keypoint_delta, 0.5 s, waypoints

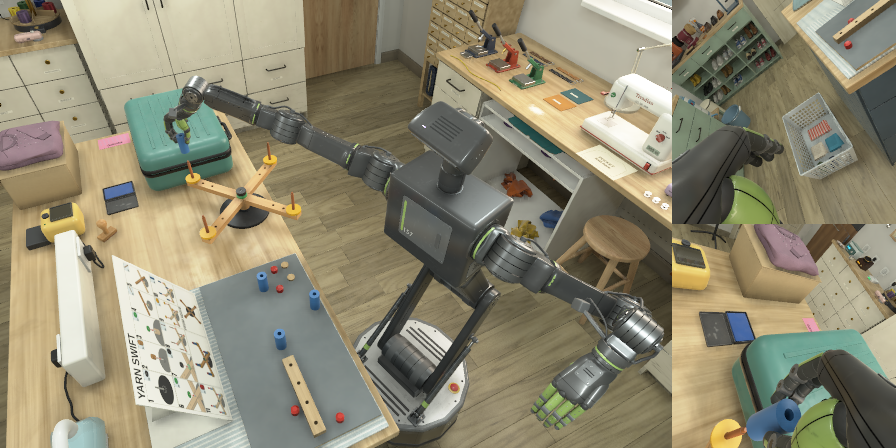R -517 897 1251, 2 100 0, -92 2 39, 22, tips 15 28 124, 24 65 125, 6 64 126, -10 43 56, -22 42 51. L 470 943 395, 1 100 0, 86 0 52, 96, tips 15 12 123, 21 -106 124, 4 -106 125, -13 -107 122, -28 -104 102. Base. Camera 1150, 0 72 69, 100 0 0

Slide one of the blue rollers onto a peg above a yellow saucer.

R499502502484501507511500496t501512497i499495499m500494498r500500500l501499500 L500500500500500500500500500 B500500500
